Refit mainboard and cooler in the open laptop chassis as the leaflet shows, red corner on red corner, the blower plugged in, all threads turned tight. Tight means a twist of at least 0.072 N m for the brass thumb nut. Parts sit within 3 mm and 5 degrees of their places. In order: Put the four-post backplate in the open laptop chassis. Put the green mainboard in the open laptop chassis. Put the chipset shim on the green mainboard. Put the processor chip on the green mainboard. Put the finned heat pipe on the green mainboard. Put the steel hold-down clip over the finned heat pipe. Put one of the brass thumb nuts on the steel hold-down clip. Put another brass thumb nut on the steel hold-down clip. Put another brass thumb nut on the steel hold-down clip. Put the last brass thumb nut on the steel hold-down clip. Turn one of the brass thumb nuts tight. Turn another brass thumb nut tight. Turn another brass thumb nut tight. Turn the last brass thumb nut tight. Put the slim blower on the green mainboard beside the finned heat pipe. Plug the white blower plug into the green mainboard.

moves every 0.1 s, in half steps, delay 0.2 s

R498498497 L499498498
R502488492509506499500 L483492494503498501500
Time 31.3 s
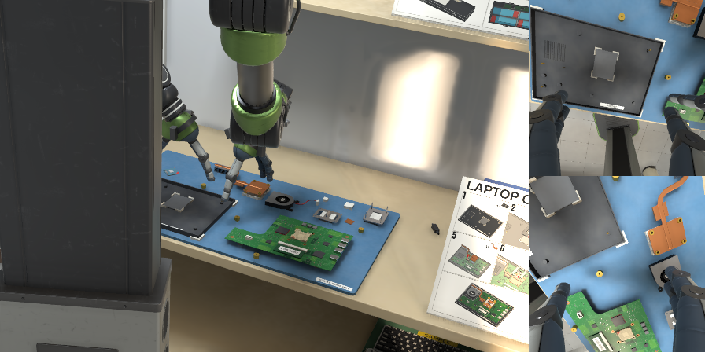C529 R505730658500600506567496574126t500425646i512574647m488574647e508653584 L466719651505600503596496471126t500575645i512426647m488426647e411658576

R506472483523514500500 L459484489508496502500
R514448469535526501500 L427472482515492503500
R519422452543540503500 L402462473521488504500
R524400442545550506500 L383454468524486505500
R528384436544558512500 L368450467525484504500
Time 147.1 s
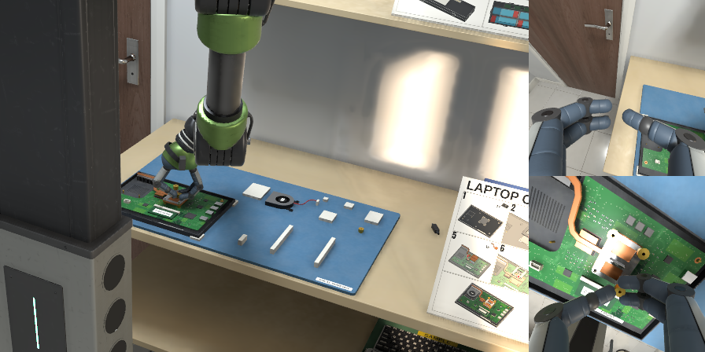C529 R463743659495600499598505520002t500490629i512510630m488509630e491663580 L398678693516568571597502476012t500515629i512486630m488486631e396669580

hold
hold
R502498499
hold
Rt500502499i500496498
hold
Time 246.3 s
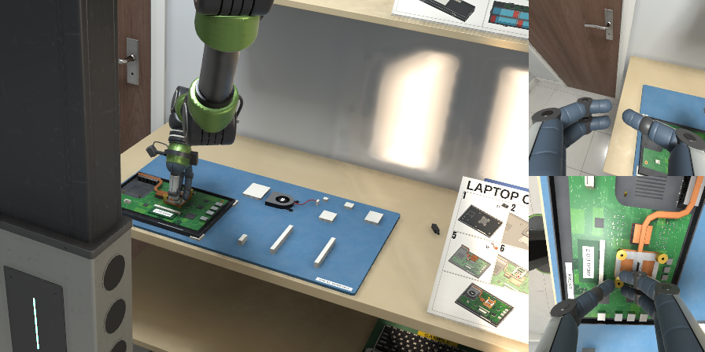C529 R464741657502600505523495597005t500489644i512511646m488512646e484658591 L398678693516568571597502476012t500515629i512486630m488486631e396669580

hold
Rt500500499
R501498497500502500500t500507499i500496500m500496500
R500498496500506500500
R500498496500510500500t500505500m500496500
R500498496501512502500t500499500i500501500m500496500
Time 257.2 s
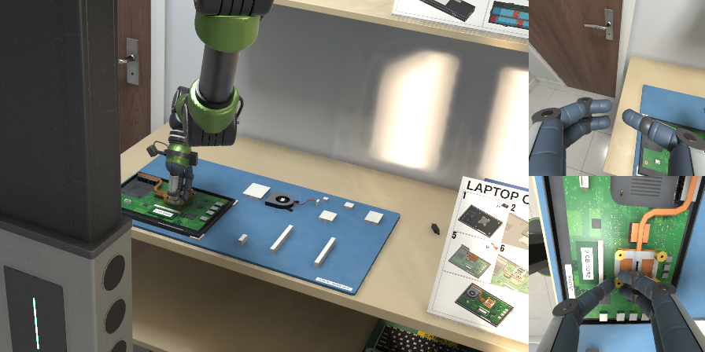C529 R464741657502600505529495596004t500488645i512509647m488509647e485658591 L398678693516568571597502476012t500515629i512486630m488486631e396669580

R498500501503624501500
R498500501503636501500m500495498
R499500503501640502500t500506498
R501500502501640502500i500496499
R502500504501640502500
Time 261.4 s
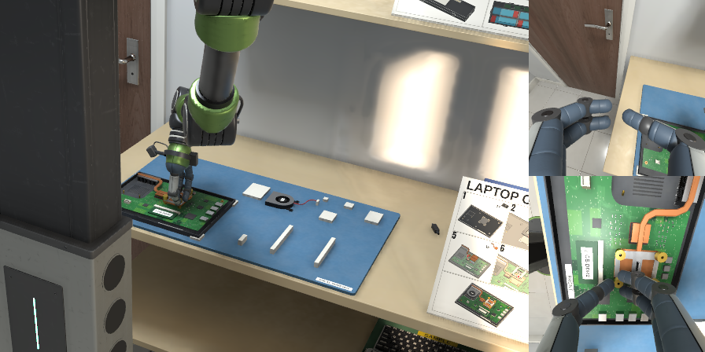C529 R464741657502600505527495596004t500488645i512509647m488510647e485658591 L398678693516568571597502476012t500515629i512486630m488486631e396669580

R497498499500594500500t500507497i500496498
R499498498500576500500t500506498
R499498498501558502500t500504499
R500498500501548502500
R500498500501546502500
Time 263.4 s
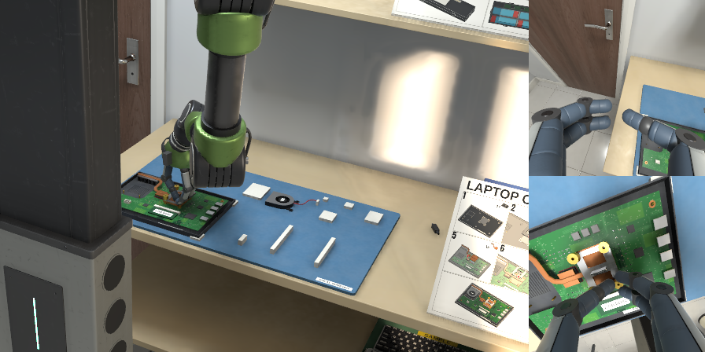C529 R464741658504600495573494431002t500489645i512506646m488509646e490668566 L398678693516568571597502476012t500515629i512486630m488486631e396669580

Rt500505498
Rt500503499i500499500m500497499
Rm500496499
hold
Rt500502499m500497499
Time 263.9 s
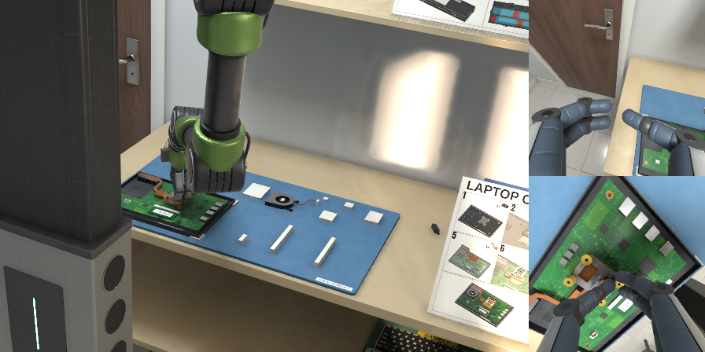C529 R464741659502600495538495408001t500490645i512507646m488509646e490668563 L398678693516568571597502476012t500515629i512486630m488486631e396669580

R503498496t500501500i500499500m500499500
R502498495500488500500t500499500i500501500m500501500
R502498495500454500500t500498500i500503500m500503500
R500498496500418500500t500498500
R500496496500388500500
R498494496500370500500
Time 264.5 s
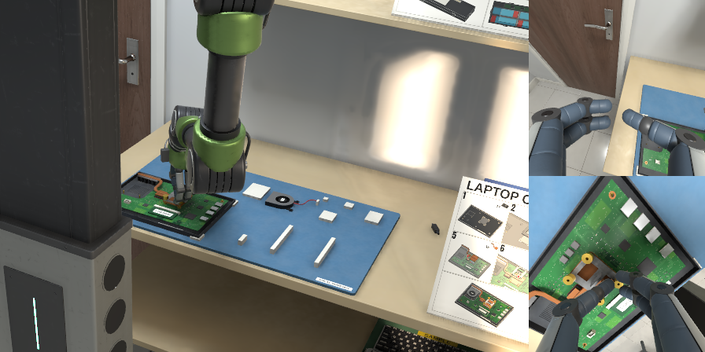C529 R464741658502600495546495411004t500488645i512507646m488510647e490668563 L398678693516568571597502476012t500515629i512486630m488486631e396669580

R498494496501360502500t500500499
R498496496501356502500
R499496498499356503500
R500498496498356501500
R500498496498356501500
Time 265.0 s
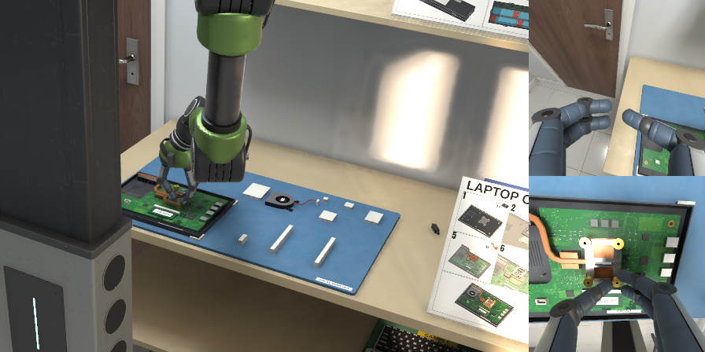C529 R464741658506600499598494481008t500486645i512510646m488512647e490666571 L398678693516568571597502476012t500515629i512486630m488486631e396669580

R502500495498356501500i500503500
R502500495498356501500
R502500495498360501500t500501501
R502500495498394501500
R500500496498440501500
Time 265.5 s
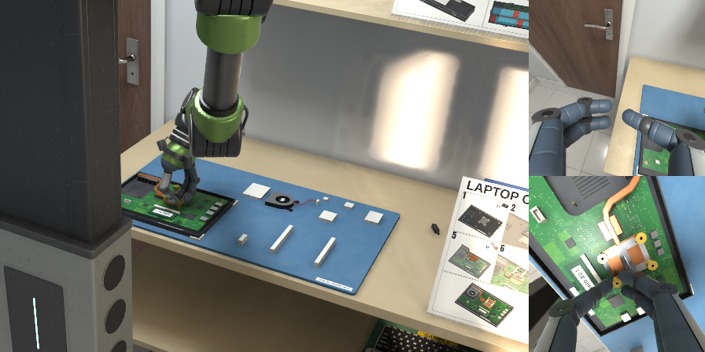C529 R464741657504600505565494576009t500486645i512512646m488512647e487660586 L398678693516568571597502476012t500515629i512486630m488486631e396669580

hold
hold
hold
hold
R499498498500504500500t500505500i500495500m500495500
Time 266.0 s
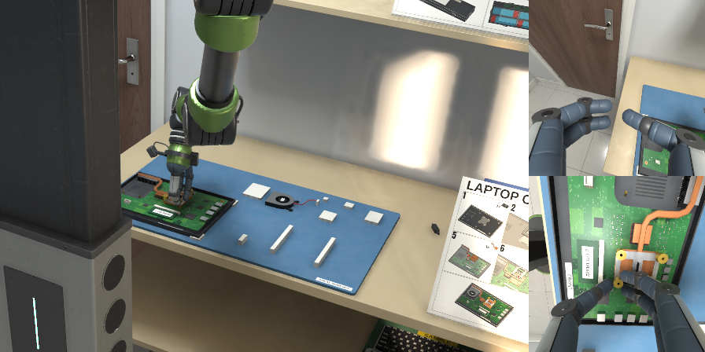C529 R464741657501600505523495597009t500487646i512513647m488512647e485658591 L398678693516568571597502476012t500515629i512486630m488486631e396669580

R498498496500508500500
R498498496500512500500t500501500i500495500m500495500
R501498497502518499500i500495500m500494500
R500498500502554499500t500503499i500499499m500498499
R499500498500592500500t500507497i500497498m500496497
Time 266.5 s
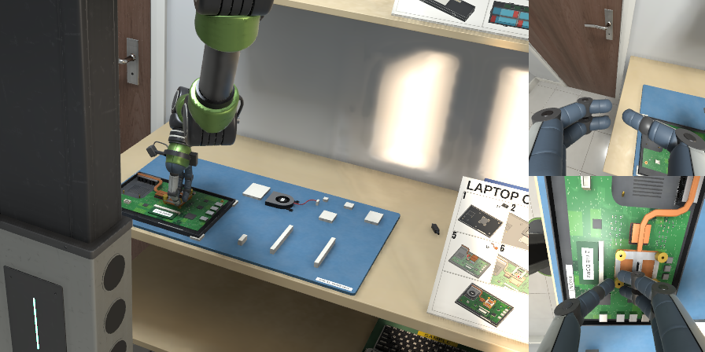C529 R464741657501600505528495596004t500488646i512509647m488510647e485658591 L398678693516568571597502476012t500515629i512486630m488486631e396669580

R497500499500624500500t500509497i500497498m500495497
R500498500501636502500t500507498m500495498
R500498500501638502500
R501498502501640502500
R501498502500640500500t500507497i500497499m500494498
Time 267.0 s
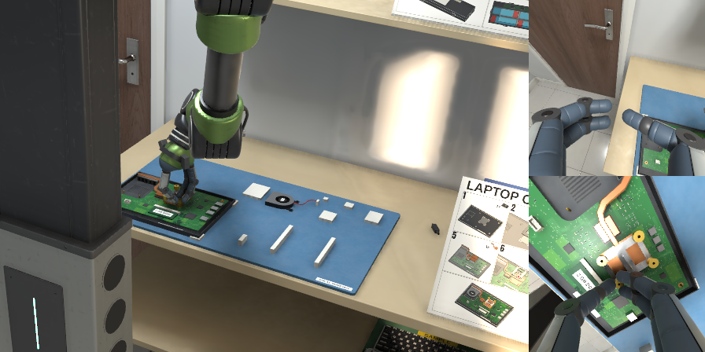C529 R464741658505600503585494553002t500490646i512508646m488509647e488661584 L398678693516568571597502476012t500515629i512486630m488486631e396669580

R501498502500640500500t500508497
R503498501502640499500
R504498500503638501500i500497499
R504500498504632500500m500494497
R504500498504626500500
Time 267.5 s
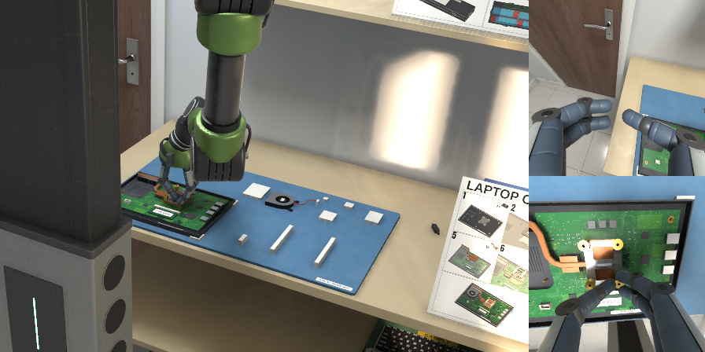C529 R464741658505600496589493456001t500490646i512507646m488509647e490667570 L398678693516568571597502476012t500515629i512486630m488486631e396669580

R502498499504594498500
R502498499502556499500
R502498499502522499500
Rt500505497i500498499m500495498
hold
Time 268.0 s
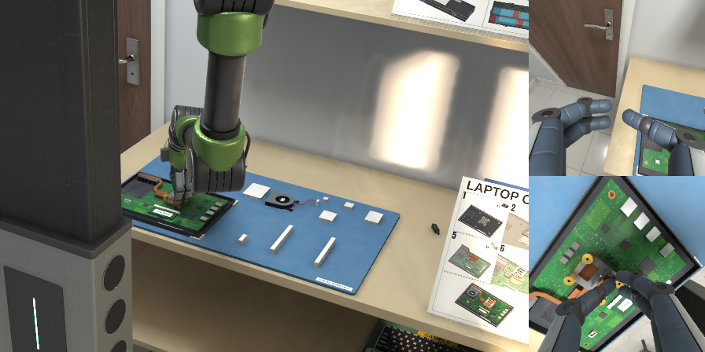C529 R464741659502600495539495408001t500490646i512507646m488509647e490668563 L398678693516568571597502476012t500515629i512486630m488486631e396669580

Rt500505498
Rt500503499i500499500m500497499
R503498496t500501500m500499500
Rt500499500i500501500m500501500
R502500495t500498500i500502500m500502500
Rt500497500i500504500m500504500
Rt500497500i500504500
R501498497i500504500
Ri500502500
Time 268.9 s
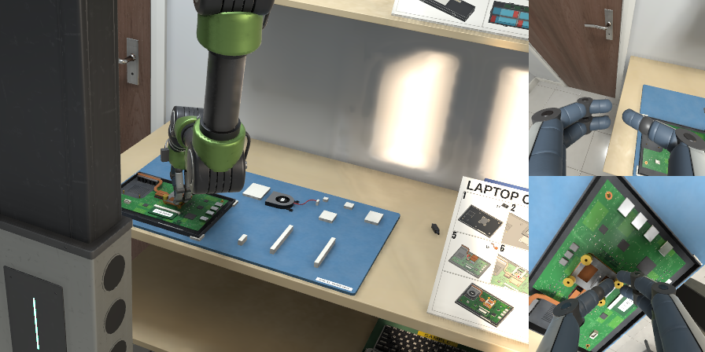C529 R464741658502600495538495408006t500487646i512509646m488511647e490668562 L398678693516568571597502476012t500515629i512486630m488486631e396669580

R499498498500488500500
R499498498500454500500i500501500
R498496496500418500500m500500499
R500496496500386500500
R500494496500370500500
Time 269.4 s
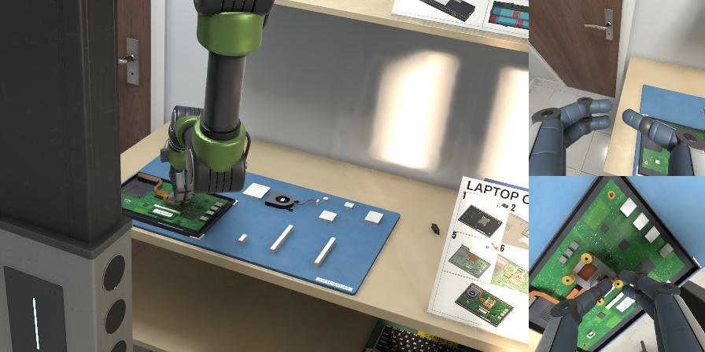C529 R464741658503600495545495411011t500485646i512513646m488514647e490668563 L398678693516568571597502476012t500515629i512486630m488486631e396669580

R499494498501360502500
R499494498499356503500t500501499
R499496498499356503500
R498498496499356503500
R500498496498356501500
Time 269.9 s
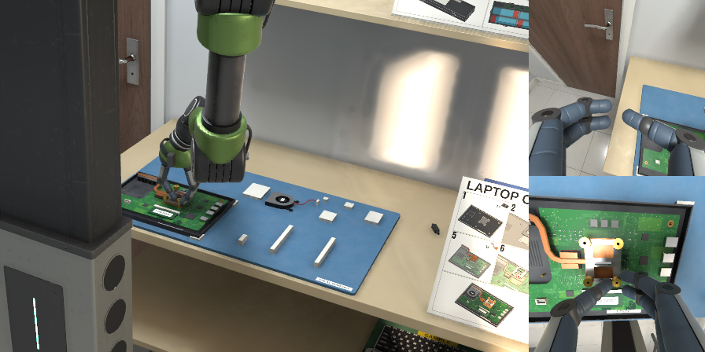C529 R464741658506600499598494481011t500485646i512513646m488514646e490666571 L398678693516568571597502476012t500515629i512486630m488486631e396669580

R500500496498356501500
R502500495498356501500
R502502495498360501500
R502500495498394501500
hold
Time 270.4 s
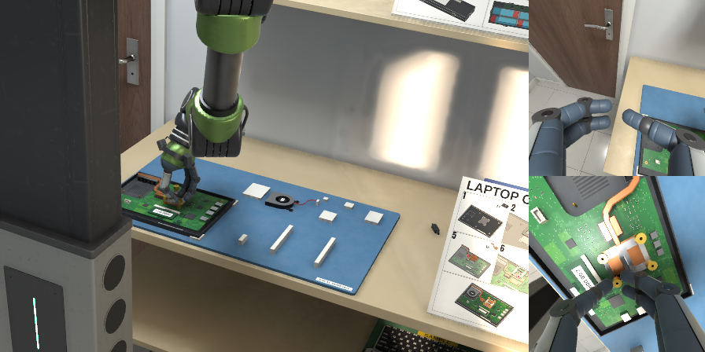C529 R464741658504600505565494576011t500486645i512513646m488514646e487660586 L398678693516568571597502476012t500515629i512486630m488486631e396669580

hold
R501500497499494498500
hold
R501498497500500500500
R501498497t500504500i500496500m500496500
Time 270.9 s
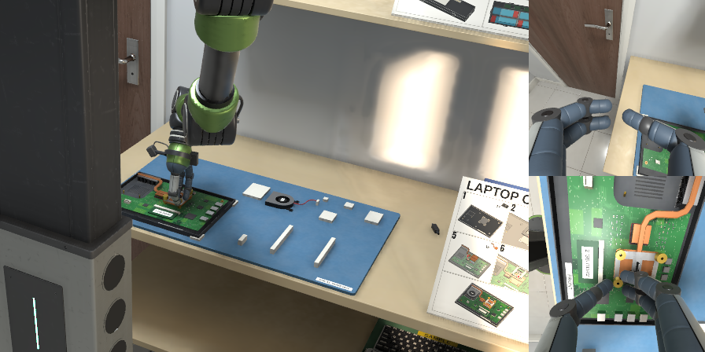C529 R464741657501600505524495597011t500486645i512513646m488514646e484658591 L398678693516568571597502476012t500515629i512486630m488486631e396669580

R500500496501506502500
R500500496500510500500t500504500i500496500m500496500
R500500496500512500500t500499500i500495500m500496500
R501500497502526499500i500495500m500495500
R499500498502564499500i500495500m500495500
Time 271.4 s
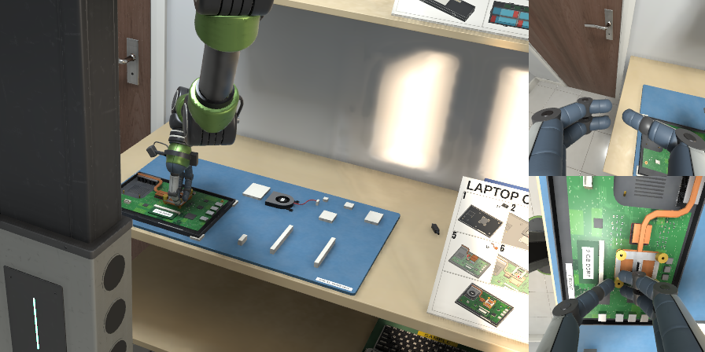C529 R464741657501600505526495597005t500489645i512510647m488511646e485658591 L398678693516568571597502476012t500515629i512486630m488486631e396669580

R499500498500604500500t500503499i500498499m500499499
R497500499501628502500t500507498i500497498m500497498
R499500498501638502500t500508497i500497497m500496497
R500500500501640502500m500495498
R500498500501642502500t500506498i500497499m500494498
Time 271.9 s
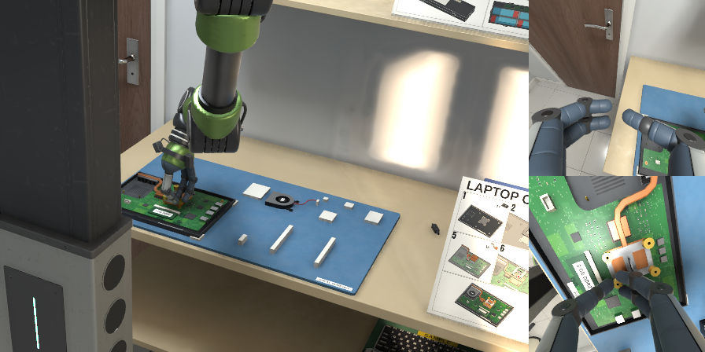C529 R464741658504600504569494572003t500488645i512507646m488509647e487661586 L398678693516568571597502476012t500515629i512486630m488486631e396669580

R501498502501642502500
R501498502501640502500m500495498
R503500501503640501500
R503500501503638501500
R503500501503632501500
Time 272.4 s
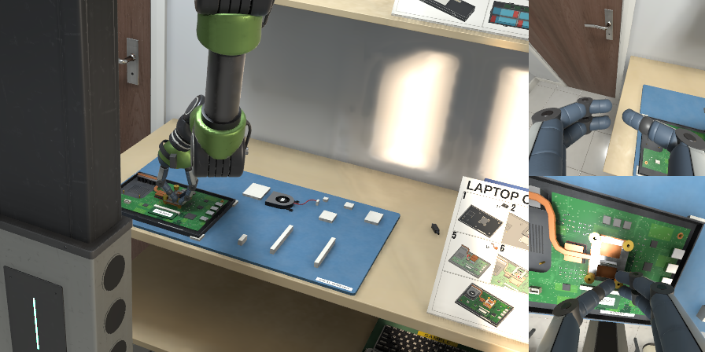C529 R464741658506600498598494479002t500489645i512506646m488509646e490666572 L398678693516568571597502476012t500515629i512486630m488486631e396669580

R503498501503620501500
R502498499504584500500
R500498500504546500500
hold
Rt500504499i500499500m500496499
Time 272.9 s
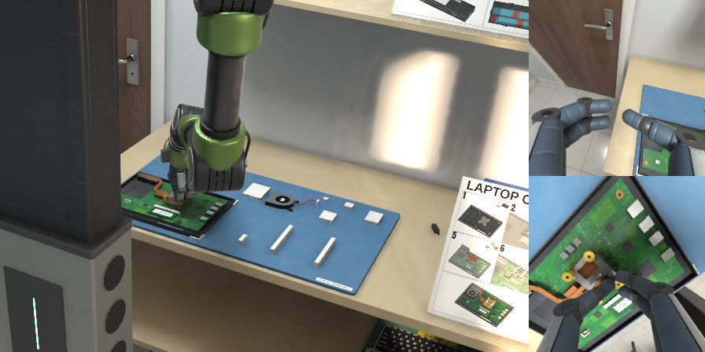C529 R464741658502600494545494411001t500489645i512506646m488509646e490668563 L398678693516568571597502476012t500515629i512486630m488486631e396669580

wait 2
Rt500502499i500499499m500498499
R500500496t500500499i500499500m500499500
R502500495t500498500i500501500m500501500
Rt500497500i500503500m500503500
Rt500497500
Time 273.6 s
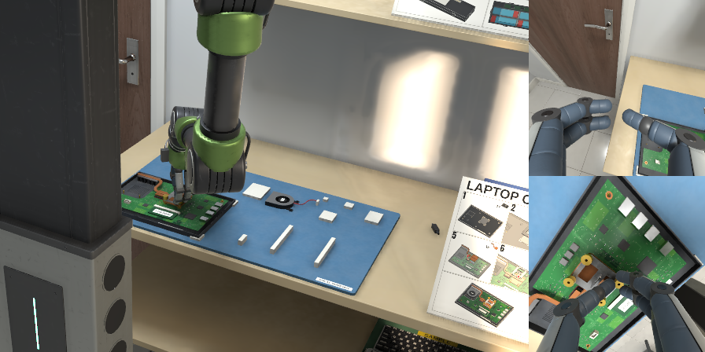C529 R464741659502600496538495408003t500489645i512508647m488510647e490668562 L398678693516568571597502476012t500515629i512486630m488486631e396669580

Ri500503500
hold
Ri500503500
R499498498500478500500
R499496498500442500500
R499496498500406500500
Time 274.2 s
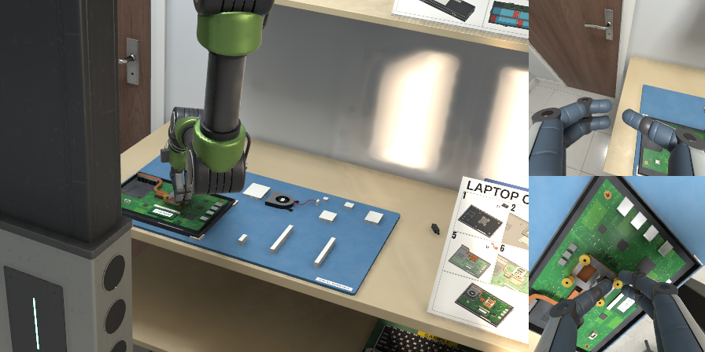C529 R464741658502600496538495408009t500485645i512511646m488513647e490668562 L398678693516568571597502476012t500515629i512486630m488486631e396669580

R501494497500380500500i500501500
R498494496500366500500
R498494496501358502500
R498496496501356502500
R499496498499356503500
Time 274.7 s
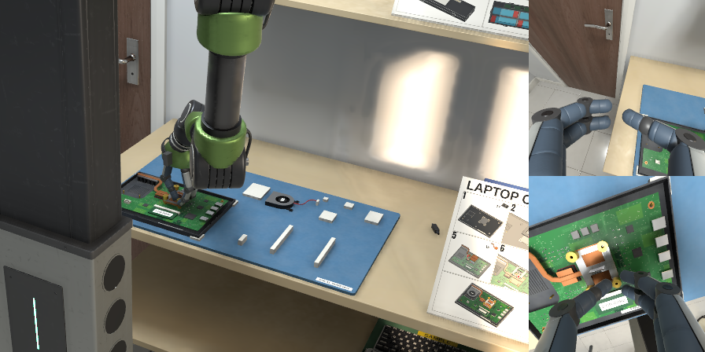C529 R464741658505600497585494448011t500485645i512513646m488513647e490667567 L398678693516568571597502476012t500515629i512486630m488486631e396669580

R499498498498356501500
R500498496498356501500
R502500495498356501500
R502500495498356501500
R502502495498368501500
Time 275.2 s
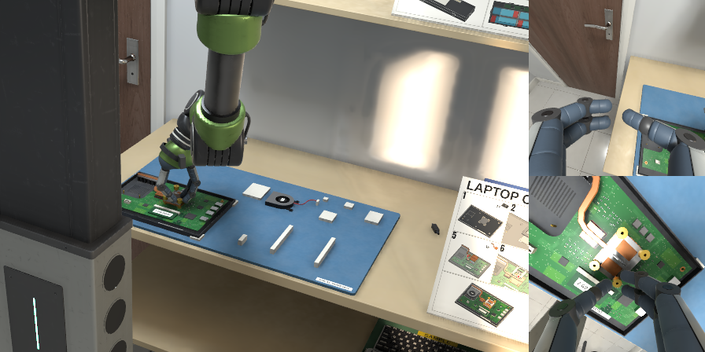C529 R464741658505600503587494548011t500485645i512513646m488513647e489663582 L398678693516568571597502476012t500515629i512486630m488486631e396669580

R502500495498408501500
R500500496
hold
hold
hold
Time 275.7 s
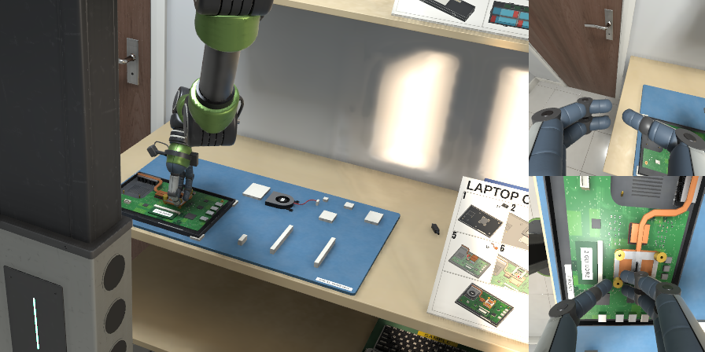C529 R464741657501600505525495597011t500485645i512513646m488513647e485658591 L397678693516568571597502476012t500515629i512486630m488486631e396669580

R500498496502504499500t500505500i500495500m500494499
R500498496501508497500
R500500496499510498500i500495500m500494500
R500500496500518500500t500501500i500499500m500499500
R499500498500554500500t500503499i500498499m500498499
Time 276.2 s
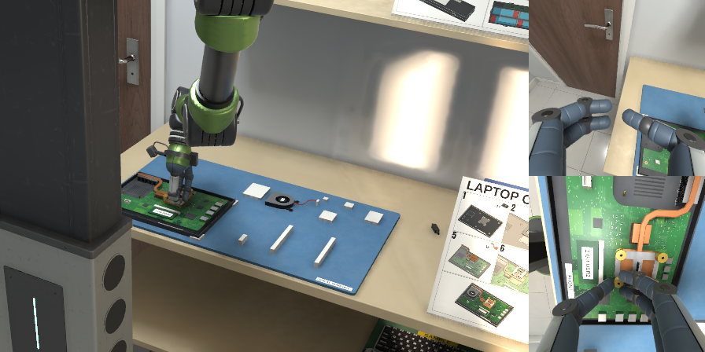C529 R464741657502600505526494596004t500488646i512510647m488509647e485658590 L398678693516568571597502476012t500515629i512486630m488486631e396669580

R499500498502594499500t500506497i500495498m500495497
R498500501502624499500
R498498501501634502500t500506497m500494497
R498498501501638502500t500506498m500494498
R500498500501640502500
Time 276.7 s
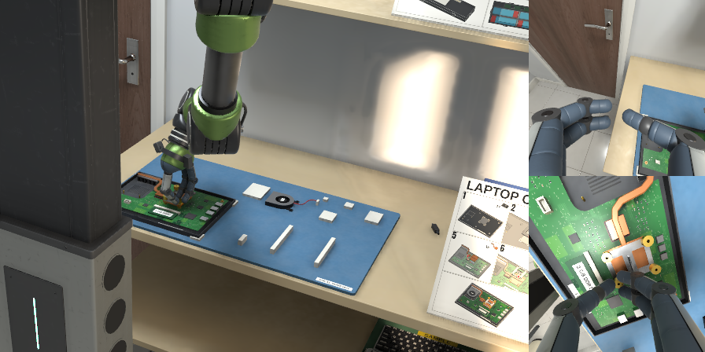C529 R464742657505600504572493569002t500489645i512508646m488509646e487660586 L398678693516568571597502476012t500515629i512486630m488486631e396669580

R500498500501640502500
R501498502503640501500
R503500501503638501500
R503500501503638501500m500498499
R504500500503634501500
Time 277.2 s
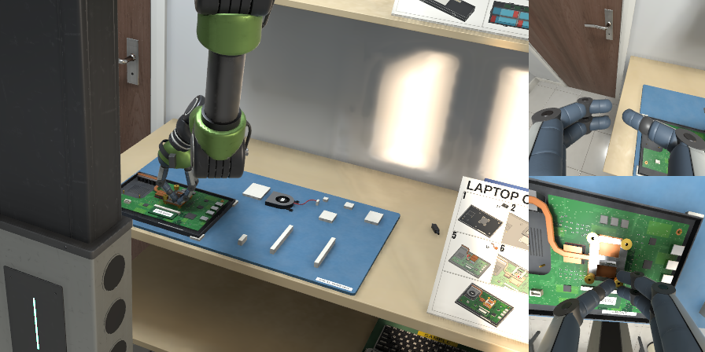C529 R464741658506600498597494475001t500490645i512508646m488506646e490666573 L398678693516568571597502476012t500515629i512486630m488486631e396669580

R504500500503626501500
R504500500503594501500
R502498499504554498500
R501500497502522499500
hold
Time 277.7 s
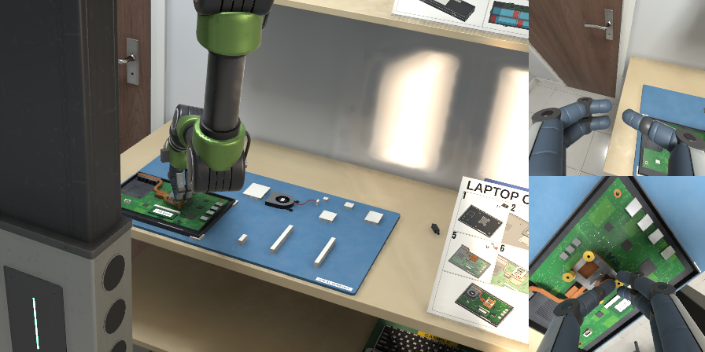C529 R464741659502600495543495410001t500490645i512508646m488507646e490668563 L398678693516568571597502476012t500515629i512486630m488486631e396669580

R503500496
hold
Rt500504498i500498499m500498499
Rt500501500i500499500m500499500
R502500495t500499500i500501500m500501500
Rt500498500i500503500m500503500
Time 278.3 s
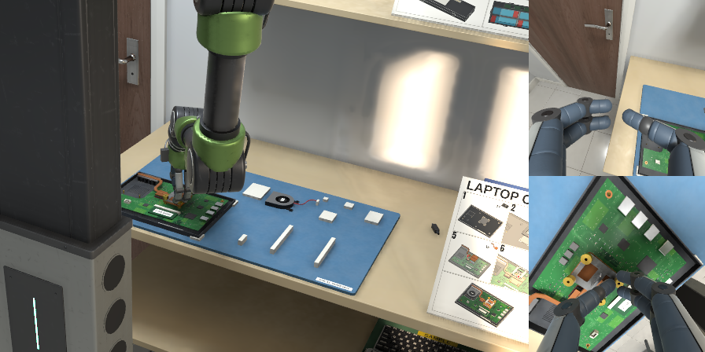C529 R464741659502600495538495408001t500490645i512508646m488507646e490668562 L398678693516568571597502476012t500515629i512486630m488486631e396669580

Rt500497500i500504500m500504500
hold
hold
Rt500500499
R501498497500488500500
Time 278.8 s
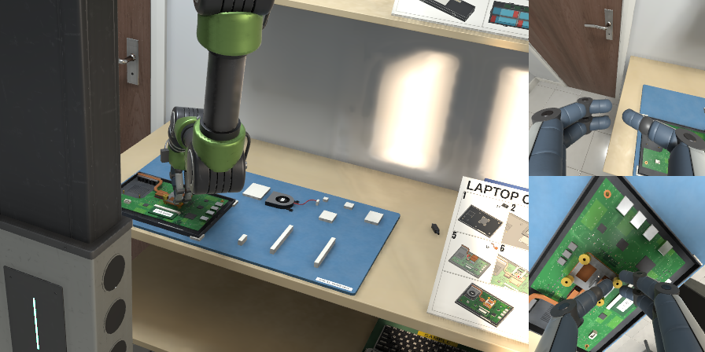C529 R464741658502600495538495408009t500486646i512512646m488511646e490668562 L398678693516568571597502476012t500515629i512486630m488486631e396669580

R501496497500454500500
R501494497500418500500
R498494496500386500500
R498494496500370500500t500501500
R498496496500360500500
R499496498501356502500
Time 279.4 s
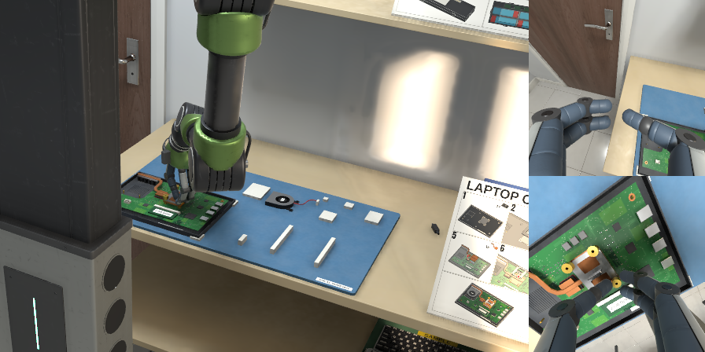C529 R464741658505600496570494429009t500485645i512512646m488511646e490668564 L398678693516568571597502476012t500515629i512486630m488486631e396669580

R499496498499356503500
R500496496499356503500
R500498496498356501500
R500500496498356501500m500501500
R500500496497356499500i500501500m500502500
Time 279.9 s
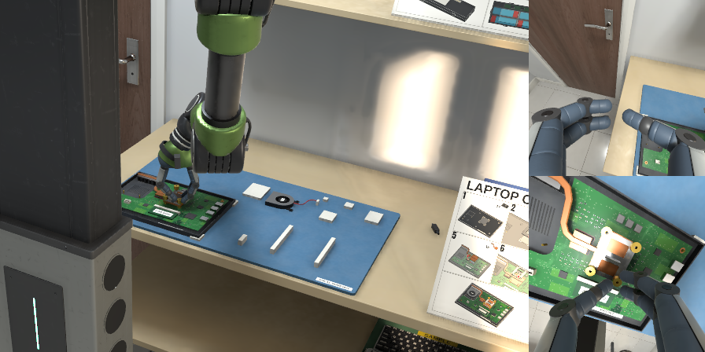C529 R464741658506600502597494523009t500486645i512512646m488511646e489664577 L398678693516568571597502476012t500515629i512486630m488486631e396669580

R502502495497360499500t500499500
R502500495497394499500t500499501m500502501
R500500496498440501500
hold
hold
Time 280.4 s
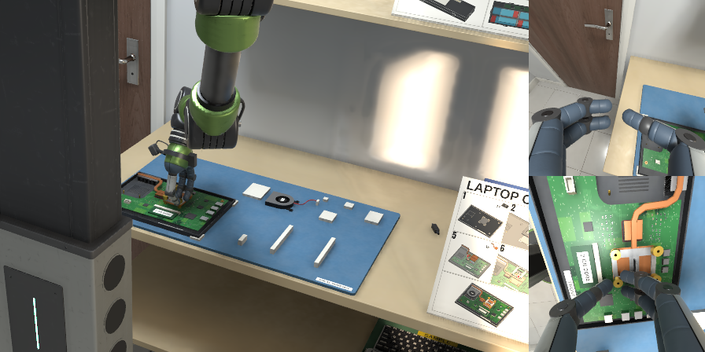C529 R464741657502600506533494594010t500486645i512513646m488513646e485658590 L398678693516568571597502476012t500515629i512486630m488486631e396669580

hold
hold
R501498497500504500500t500506500i500495500m500494500
R501500497498508501500
R501500497498512501500t500506500i500495500m500494500
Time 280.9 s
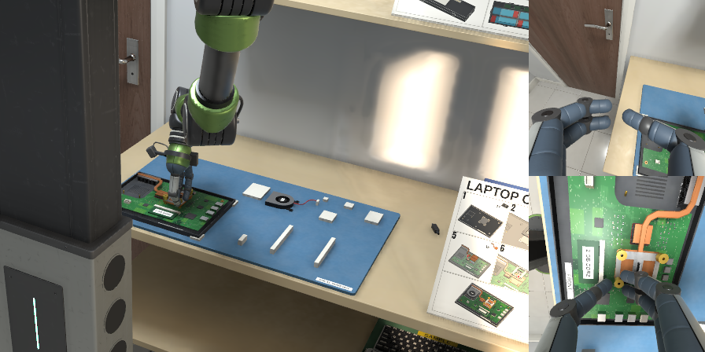C529 R464741657501600505523494597011t500485646i512513646m488514647e484658591 L398678693516568571597502476012t500515629i512486630m488486631e396669580

R501500497500520500500t500501499i500498500m500499499
R501500497502554499500t500504498i500498499m500496498
R499500498502592499500t500507496i500496498m500494497
R498500501500622500500t500508497
R498498501500636500500
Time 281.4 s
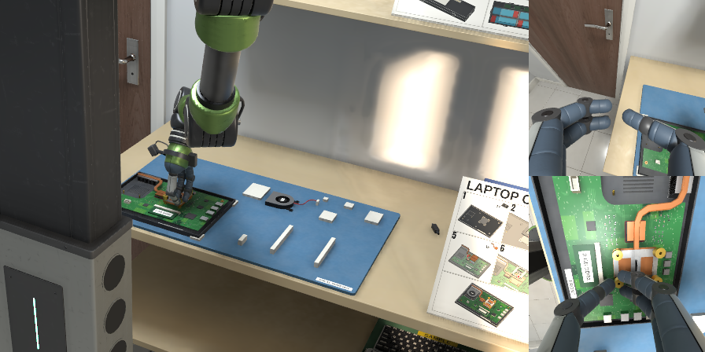C529 R464742657503600505542495590003t500489646i512509647m488510647e485658590 L398678693516568571597502476012t500515629i512486630m488486631e396669580

R499498503501640502500m500497499
R501498502501640502500i500496498
R502498504503640501500
R504498503502640499500
R504498503502640499500
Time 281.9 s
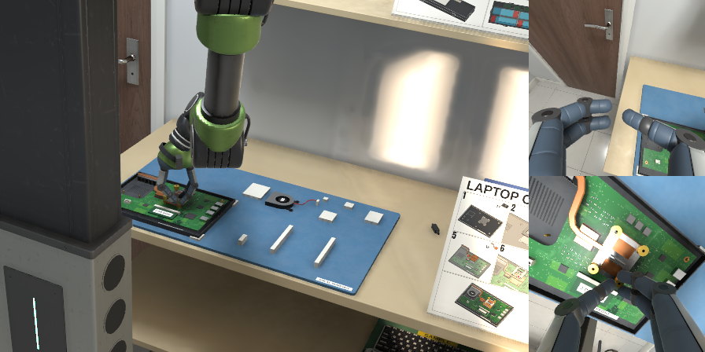C529 R464742658506600500599494516001t500490645i512509646m488508646e489664579 L397678693516568571597502476012t500515629i512486630m488486631e396669580

R505498502502638499500
R505498502504634500500
R506500499504628500500
R504498500504596500500
hold
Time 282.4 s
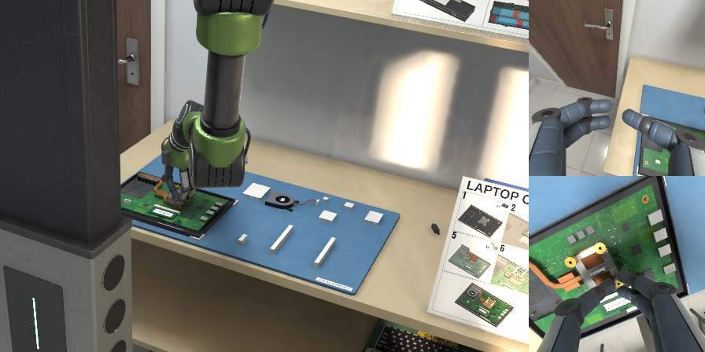C529 R464741658504600494566493425001t500490646i512508646m488507646e490668566 L397678693516568571597502476012t500515629i512486630m488486631e396669580

R504498498504522498500
hold
hold
hold
R503500496499498498500t500505498i500498499m500499500
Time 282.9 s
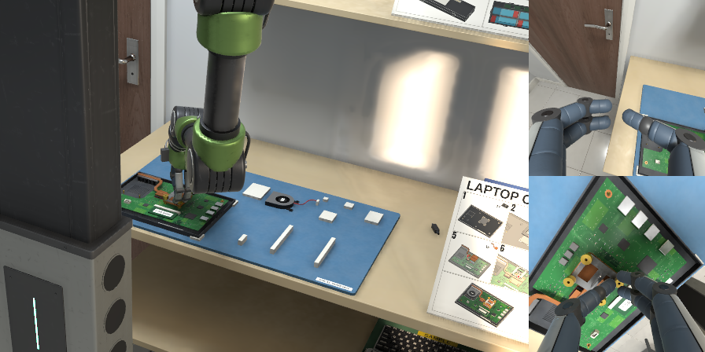C529 R464741659501600495537495407001t500490646i512509646m488507646e490668563 L398678693516568571597502476012t500515629i512486630m488486631e396669580

R504500495499492498500t500501500i500499500
R503498494499460498500t500499500i500501500m500501500
R503496494499422498500t500497500i500502500m500502500
R502496495500390500500t500497500i500504500m500504500
R501496497500370500500i500503500m500504500
R498496496501360502500t500500499i500501500
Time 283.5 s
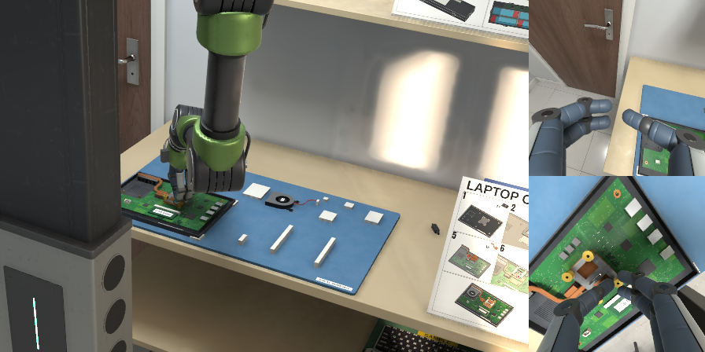C529 R464741658503600495553494416004t500487646i512510646m488508646e490668563 L398678693516568571597502476012t500515629i512486630m488486631e396669580

R498496496499356503500
R498496496499356503500
R499496498499356503500t500501499
R500496496499356503500
R502498495499356503500
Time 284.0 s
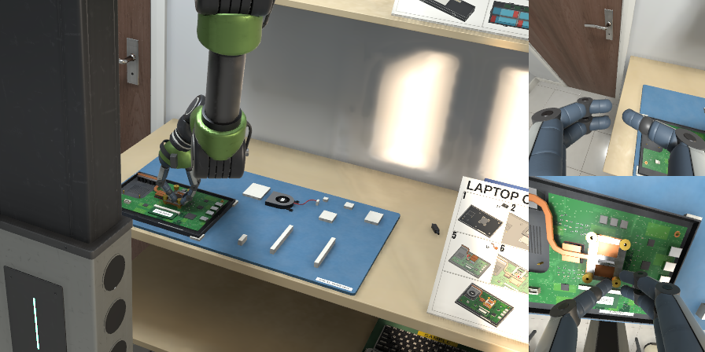C529 R464741658507600500600493498010t500485646i512512646m488512646e490665574 L398678693516568571597502476012t500515629i512486630m488486631e396669580

R502500495498356501500
R502502495498358501500
R502500495497386499500
R500500496497432499500
Rm500501500
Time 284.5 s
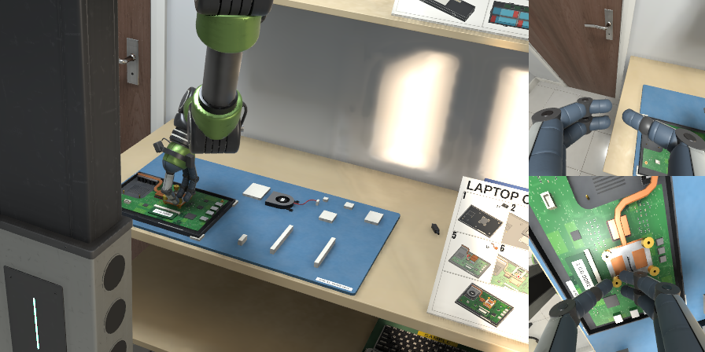C529 R465741657503600505551494586009t500486645i512512646m488512646e486659588 L398678693516568571597502476012t500515629i512486630m488486631e396669580

R501498497498492501500i500501500
hold
Rm500501500
Ri500501501
R499500498502502499500t500504501i500496501m500496501
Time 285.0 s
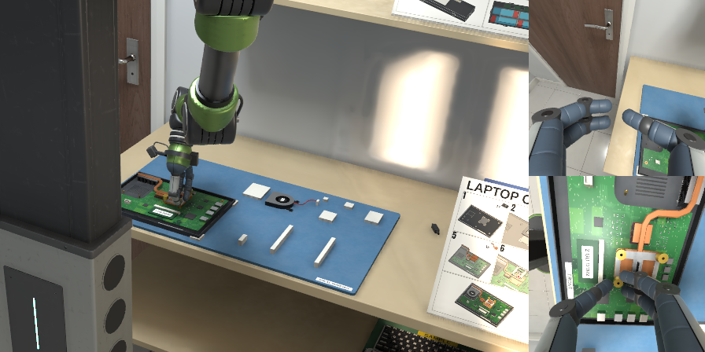C529 R465741657501600504523495597010t500486645i512512646m488512646e484657591 L398678693516568571597502476012t500515629i512486630m488486631e396669580

R498500496502506499500
R498500496502508499500t500504500i500495500
R500500496503510501500t500499500i500494500m500494500
R501500497501520502500t500503499i500498499m500497499
R499500498501558502500t500506497i500496498m500495497
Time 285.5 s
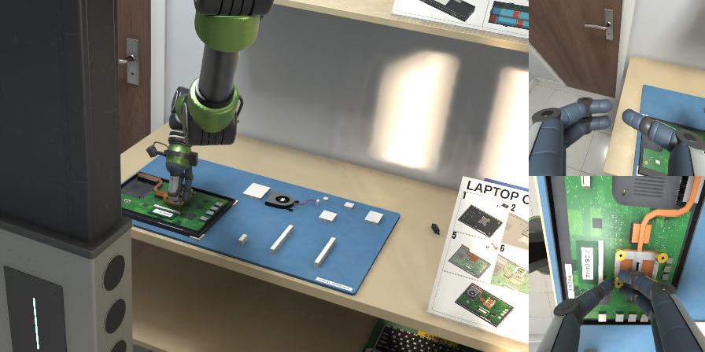C529 R464741657502600505526495596004t500488646i512510647m488510647e484658591 L398678693516568571597502476012t500515629i512486630m488486631e396669580

R497500499500598500500t500509497m500495497
R497500499500626500500i500496498
R497498499500628500500
R500498500501606502500
R500498500501578502500i500495498
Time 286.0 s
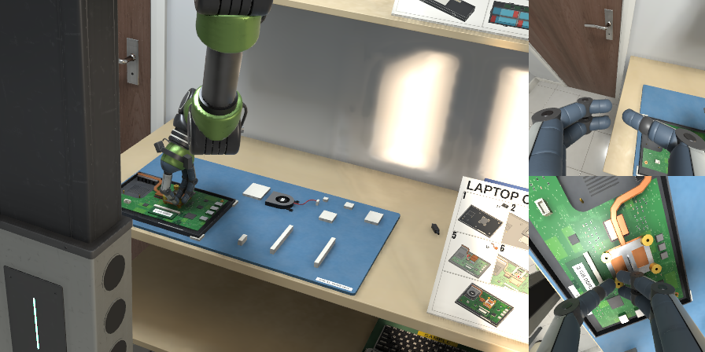C529 R464742657505600504574494567001t500490645i512508647m488508646e487660586 L398678693516568571597502476012t500515629i512486630m488486631e396669580

R502500499501558502500
R502500499500548500500
R502498499500546500500
R502498499500552500500
R503500501502578499500
